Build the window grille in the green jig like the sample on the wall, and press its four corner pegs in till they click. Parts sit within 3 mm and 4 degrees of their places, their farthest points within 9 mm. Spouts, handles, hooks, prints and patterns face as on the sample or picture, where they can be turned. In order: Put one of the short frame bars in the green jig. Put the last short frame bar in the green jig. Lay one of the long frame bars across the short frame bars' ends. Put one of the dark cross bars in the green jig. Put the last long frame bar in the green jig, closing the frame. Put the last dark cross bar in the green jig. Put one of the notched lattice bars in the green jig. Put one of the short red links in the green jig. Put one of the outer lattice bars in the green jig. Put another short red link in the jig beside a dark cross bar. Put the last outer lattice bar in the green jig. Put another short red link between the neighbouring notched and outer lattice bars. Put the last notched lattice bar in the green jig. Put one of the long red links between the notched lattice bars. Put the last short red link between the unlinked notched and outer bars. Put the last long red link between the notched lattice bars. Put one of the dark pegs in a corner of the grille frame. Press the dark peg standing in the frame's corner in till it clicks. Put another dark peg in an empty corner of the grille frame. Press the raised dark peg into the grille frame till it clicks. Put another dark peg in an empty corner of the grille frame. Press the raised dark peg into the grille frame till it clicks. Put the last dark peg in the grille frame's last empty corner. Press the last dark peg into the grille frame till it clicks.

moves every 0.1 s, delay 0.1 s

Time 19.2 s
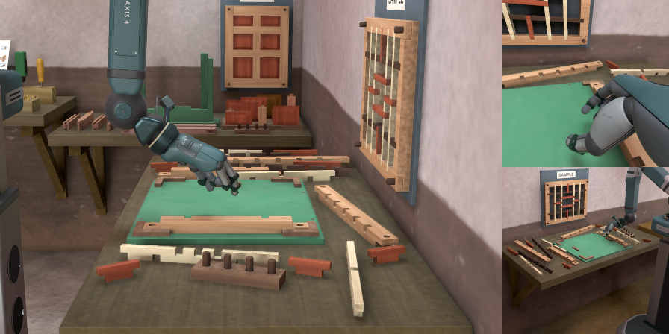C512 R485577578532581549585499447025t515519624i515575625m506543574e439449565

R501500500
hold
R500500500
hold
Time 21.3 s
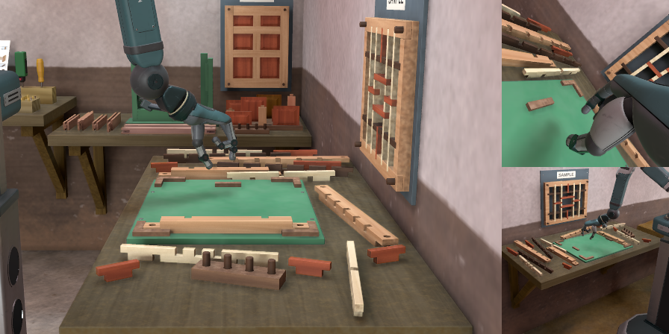C512 R482572622524597506581477554025t515519624i515575625m506543574e427443588

R492506563478464484500
R492507563479465483500
R491509561479465482500
R492511559480467482500
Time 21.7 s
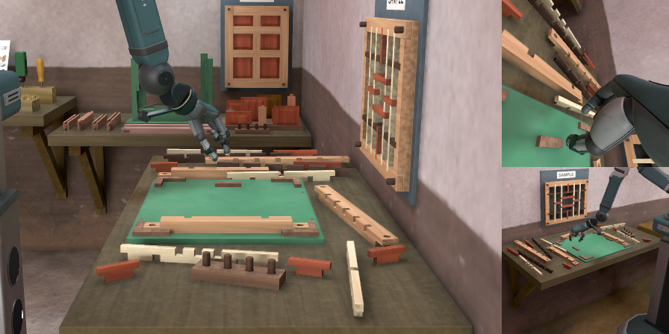C512 R480573647546588493538488592025t515519624i515575625m506543574e422447601

R493514550484472484500
R494516539488479487500
R495515524493487492500
R497512512497494496500
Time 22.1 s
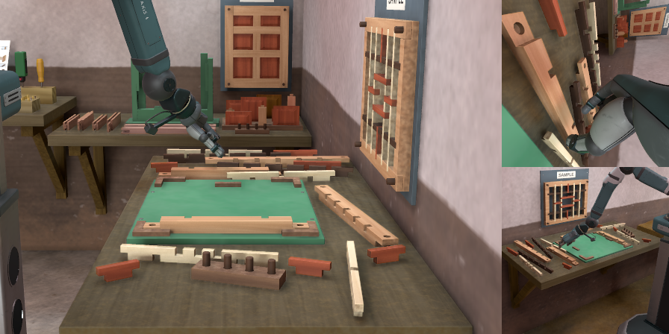C512 R479578667568574496498508600025t515519624i515575625m506543574e420456611

hold
R499502501
hold
hold
R499509500
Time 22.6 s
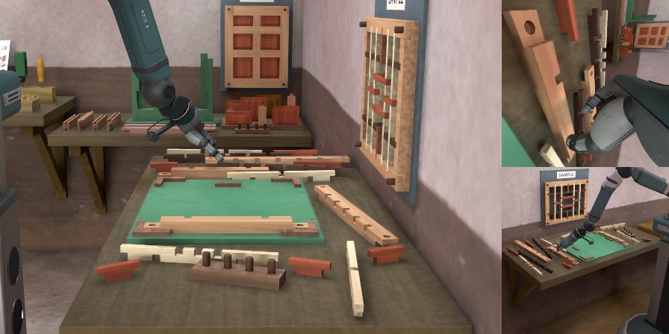C512 R478581670570571498492511599025t515519624i515575625m506543574e420460614

R499518500
R500520500
R500516500t500505500i500494500
R500510500t500511500i500488500
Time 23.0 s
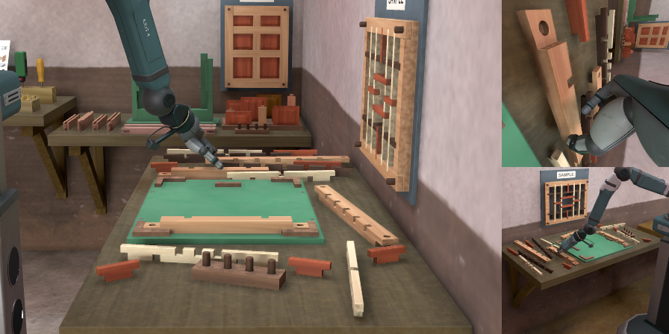C512 R478587670570571498492510599025t515519624i515575625m506543574e421464615

R499505500t500511500
R499503500t500504500i500496499
Rt501507498i501493497m500500498
R500502500t502513496i502487495m500500497
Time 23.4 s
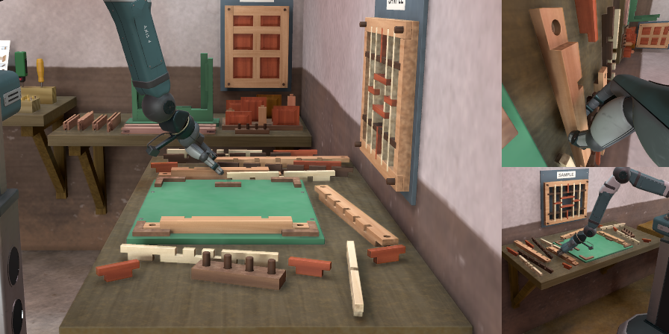C512 R478590670570571498492510599015t514525625i515567626m506543574e422467616

Rt502514496i502487496m500500497
Rt502515496i502487496m500500497
R500500500i502487497m500500497
R500496500m500500497
R500492500m500500497
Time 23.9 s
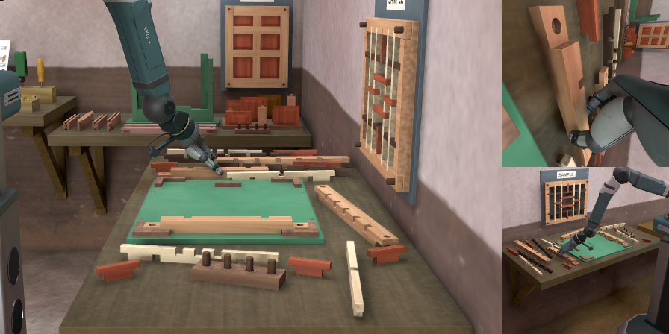C512 R478590670570571498492510599014t515526624i515566625m507544569e422467616

R500489501
R500487500i502486496m500500497
R499480500
R496475499500500500500m500500497
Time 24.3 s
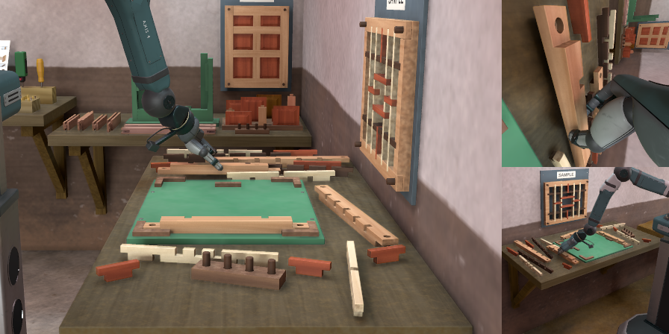C512 R478586671570571498492510599014t515527624i516566625m507544566e421464615

R486473496500499500500
R475475492500498500500
R460481487500496500500m500501499
R448489484500494500500
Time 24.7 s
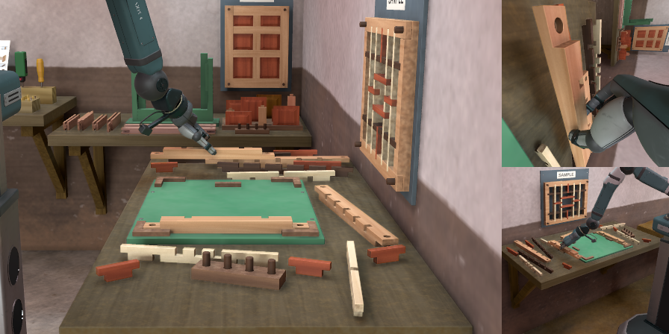C512 R472576669570571499491510599014t515527624i516566625m507544563e416453612

R441496481500493500500
R440500481500492500500
R443502482499492500500
R449504484499492500500
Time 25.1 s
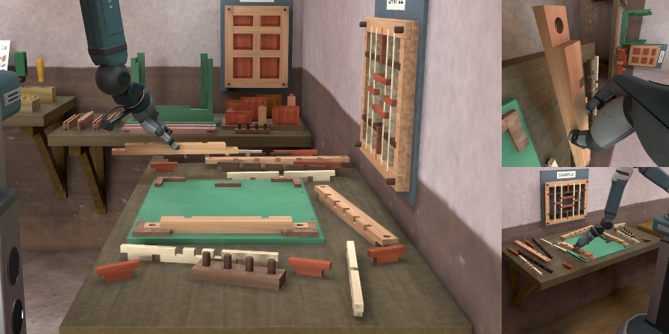C512 R449573662570571506481510598014t515527624i516566625m507545563e408445612

R462504489500494500500
R475504493500496501500
R488502496
hold
